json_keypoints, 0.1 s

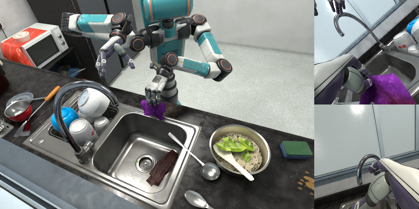R 513 -363 553, 83 10 -55, 26 -94 22, 93, tips 15 -10 122, 21 103 119, 4 105 123, -13 105 119, -28 101 98. L 465 -256 290, 25 -31 -92, -58 72 -39, 0, tips 17 -38 122, 22 -54 121, 7 -53 124, -12 -47 120, -28 -50 106. Camera 1126 -391 957, -68 17 -71, 34 94 -10
{"right": {"points": [413.9, -374.4, 619.7, 498.4, -309.3, 541.0, 527.6, -415.8, 565.4], "thumb": [14.8, -9.7, 122.0], "index": [21.3, 103.4, 119.1], "middle": [3.9, 105.1, 122.9], "ring": [-12.6, 105.4, 119.5], "little": [-28.4, 101.5, 98.4]}, "left": {"points": [435.5, -218.9, 400.5, 459.0, -248.5, 286.2, 470.8, -263.2, 294.3], "thumb": [16.5, -37.9, 122.2], "index": [21.6, -53.5, 120.7], "middle": [6.5, -53.1, 123.7], "ring": [-12.3, -47.5, 119.9], "little": [-27.9, -49.7, 106.0]}}

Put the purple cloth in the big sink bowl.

{"right": {"points": [414.0, -374.1, 619.7, 498.5, -308.9, 541.0, 527.8, -415.4, 565.4]}, "left": {"points": [480.0, -241.1, 411.4, 499.9, -264.5, 295.0, 512.1, -278.9, 301.7], "thumb": [22.1, -77.7, 96.4], "index": [19.0, -30.4, 109.4], "middle": [4.8, -38.0, 115.7], "ring": [-12.3, -47.3, 119.8], "little": [-28.0, -49.4, 105.9]}}
